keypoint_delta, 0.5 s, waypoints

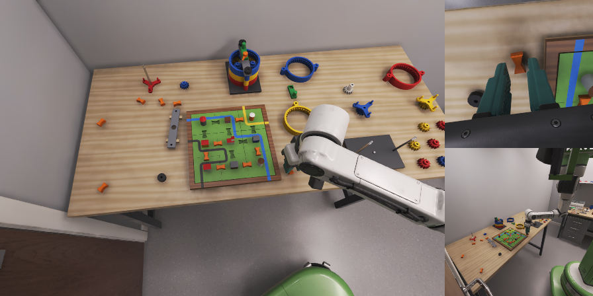R 206 607 223, 0 100 0, -98 0 -21, 24. Base. Head -30 65. Camera 646, 0 91 42, 100 0 0

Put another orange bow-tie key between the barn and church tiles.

R501521500484500497514500503 B500500500 E500499
